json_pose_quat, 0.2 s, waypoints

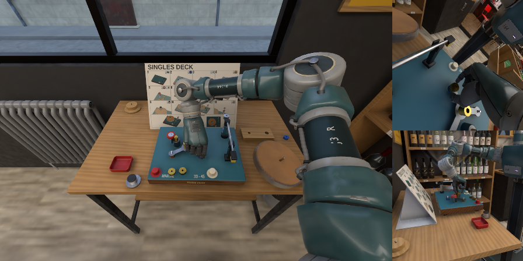R 464 -128 882, 0 -1 -100, -100 5 0, 18, tips 15 24 124, 15 70 125, 7 43 74, -10 40 66, -21 39 60. Base. Camera 133 -24 1345, 68 -18 -71, -26 -97 0
{"arm": {"position": [0.464, -0.128, 0.882], "rotation": [0.005, 0.690, -0.724, 0.003], "gripper": 0.018, "thumb": [0.015, 0.024, 0.124], "index": [0.015, 0.070, 0.125], "middle": [0.007, 0.043, 0.074], "ring": [-0.010, 0.040, 0.066], "little": [-0.021, 0.039, 0.060]}, "base": [0.000, 0.000, 0.000]}

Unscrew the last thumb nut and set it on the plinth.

{"arm": {"position": [0.464, -0.129, 0.881], "rotation": [0.003, 0.504, -0.864, 0.004], "index": [0.015, 0.069, 0.125], "little": [-0.021, 0.039, 0.059]}}
